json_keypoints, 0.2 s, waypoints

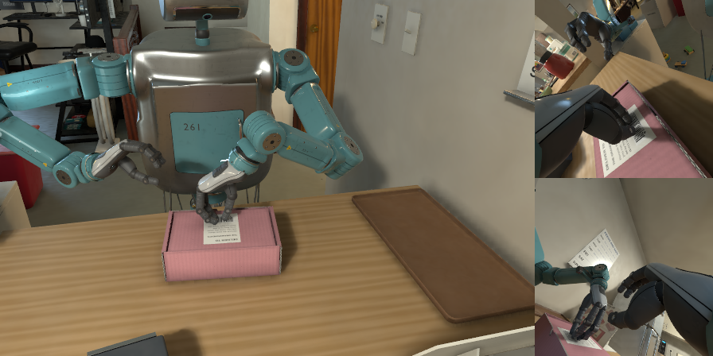R 407 -123 179, 43 83 -35, 26 25 93, 40, tips 15 19 125, 24 74 125, 6 75 125. L 464 8 87, 1 4 -100, 4 100 4, 7, tips 16 -35 124, 21 -57 125, 4 -57 125. Base. Camera 1239 -19 593, -87 15 -47, 16 99 1
{"right": {"points": [355.8, -223.3, 220.2, 399.7, -130.9, 150.6, 415.2, -115.6, 206.7], "thumb": [15.3, 19.3, 124.6], "index": [23.8, 74.3, 125.3], "middle": [6.2, 74.5, 124.9]}, "left": {"points": [462.6, 2.8, 207.2, 465.0, 21.1, 87.9, 463.8, -5.9, 86.8], "thumb": [15.7, -35.0, 124.2], "index": [20.6, -56.7, 124.6], "middle": [4.0, -57.3, 124.6]}, "base": [0.0, 0.0, 0.000]}

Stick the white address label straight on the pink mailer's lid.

{"right": {"points": [355.1, -222.8, 219.9, 399.0, -130.3, 150.5, 414.6, -115.1, 206.9], "thumb": [15.5, 18.9, 124.6], "index": [23.8, 73.9, 125.3], "middle": [6.2, 74.6, 124.9]}, "left": {"points": [449.2, 3.6, 202.2, 450.4, 24.4, 83.1, 449.1, -5.9, 81.6], "thumb": [15.3, -34.8, 124.7], "index": [21.6, -60.7, 126.6], "middle": [4.0, -60.3, 126.6]}, "base": [-0.3, -0.1, 0.000]}
